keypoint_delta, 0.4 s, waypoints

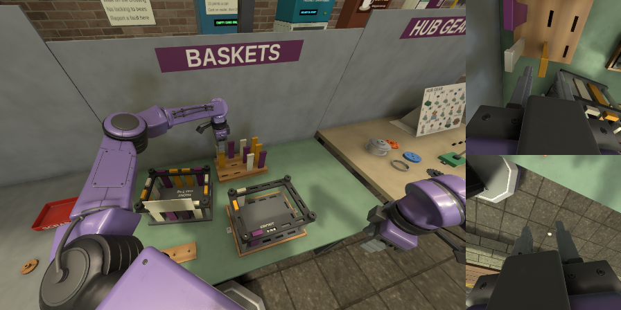R 369 458 136, 0 100 0, 66 0 75, 38. L -61 520 576, 0 100 0, 28 0 -96, 34. Base. Camera 1510, 0 71 71, 100 0 0

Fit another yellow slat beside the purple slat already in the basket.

R500500501499500499499500499 L500536503500499495500501495 B500500500
